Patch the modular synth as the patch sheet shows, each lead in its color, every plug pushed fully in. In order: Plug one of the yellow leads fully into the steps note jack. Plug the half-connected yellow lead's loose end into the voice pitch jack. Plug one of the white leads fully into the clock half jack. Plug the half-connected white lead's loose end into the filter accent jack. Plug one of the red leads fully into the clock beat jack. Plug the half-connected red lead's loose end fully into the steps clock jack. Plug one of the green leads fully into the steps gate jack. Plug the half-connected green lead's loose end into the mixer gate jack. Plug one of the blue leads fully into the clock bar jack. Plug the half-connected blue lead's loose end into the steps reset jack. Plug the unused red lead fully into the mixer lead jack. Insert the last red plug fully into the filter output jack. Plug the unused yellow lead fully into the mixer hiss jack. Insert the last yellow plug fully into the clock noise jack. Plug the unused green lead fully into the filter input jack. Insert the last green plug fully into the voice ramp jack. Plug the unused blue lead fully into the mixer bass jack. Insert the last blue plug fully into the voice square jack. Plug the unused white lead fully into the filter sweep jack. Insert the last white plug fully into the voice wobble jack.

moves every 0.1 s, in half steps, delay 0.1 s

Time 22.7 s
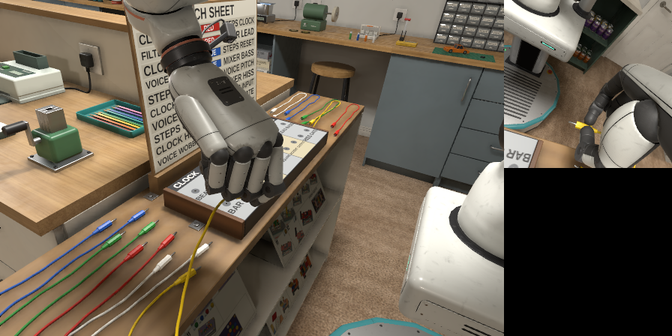C531 R500574352498600500575501433000t525554655i527579657m510564590r485561580l469559573e567467359

R513502557477518517500t500504498i500496498
R509504558480520519500i501495497
R503502561483520522500t501506497i501494497
R499500562487518524500t501507497
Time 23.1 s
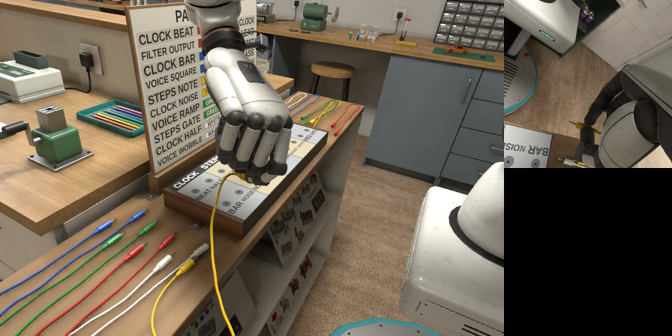C531 R501574364482597483564498423000t525554655i526579657m510564589r486561580l469559572e575464366

R495500564490518524500t501508496i502493496
R495500566491520528500i502492496
R497502564492518527500
R503502561494518528500t501509496i501491495
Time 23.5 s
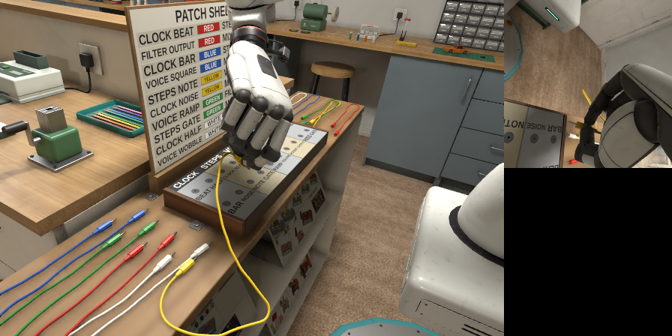C531 R499574377461589477552501414000t525554655i527579657m510564589r486561580l469559572e580463372

R509504555495520527500
R513508548498518524500
R511516537500514517500
R504530521497508506500
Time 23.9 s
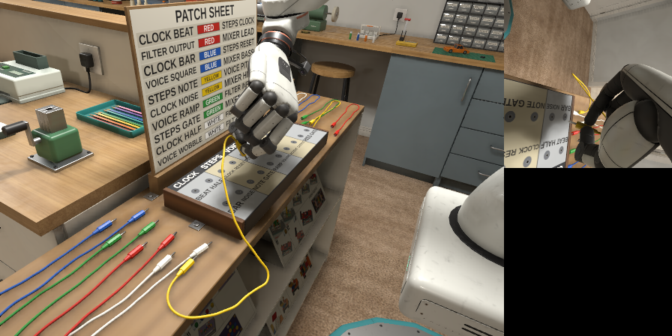C531 R499575390441578480538506408000t525554655i526579657m510564589r486561580l469559572e585462375

R501542507493504496500t501508496i502493496
R500544503495500491500t500507497i501493497
R501538501496500493500t500504498i500496498m500500499
R501520499i500495498
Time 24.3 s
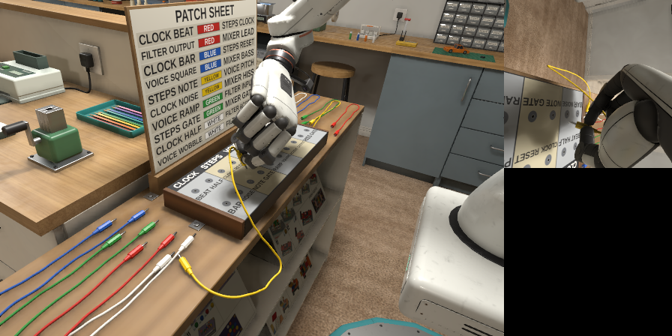C531 R499583393440577479535502406000t525554655i526579657m510564589r486561580l469559572e581465381

R501504499i501496498m499500500
Rl500500501
Rm500500501
hold
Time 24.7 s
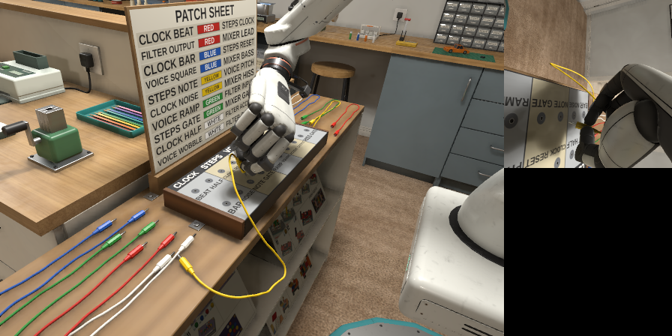C531 R499586393441578478535500406000t525554655i526579657m509564589r486561580l469559572e579466383

Rm500500501
hold
hold
hold
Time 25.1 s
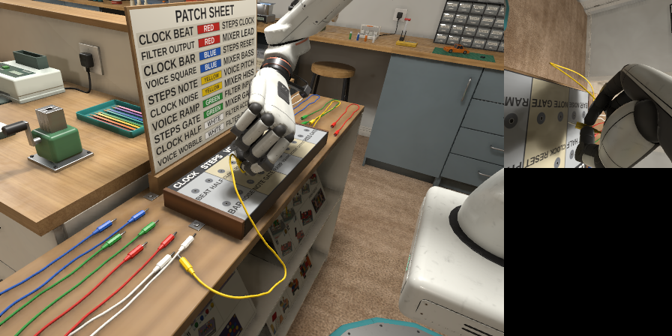C531 R499586393441578479535500406000t525554655i526579657m509564590r486561580l468559573e579466383

hold
hold
R503498500499500501500
hold
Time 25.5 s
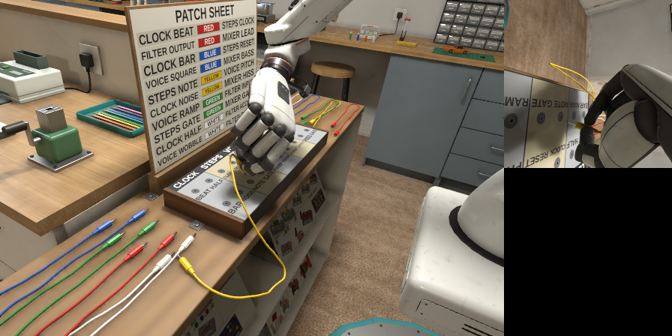C531 R499586393441578479535500406000t525554655i526579657m509564590r486561580l468559573e579466383

hold
hold
hold
R500508494
R502516490
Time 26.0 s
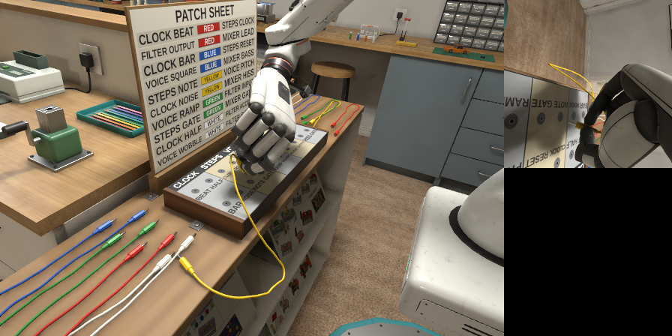C531 R499586393441578478535500406000t525554655i526579657m509564590r486561580l468559573e579466383

R503518492
R501512496
R501506499
hold
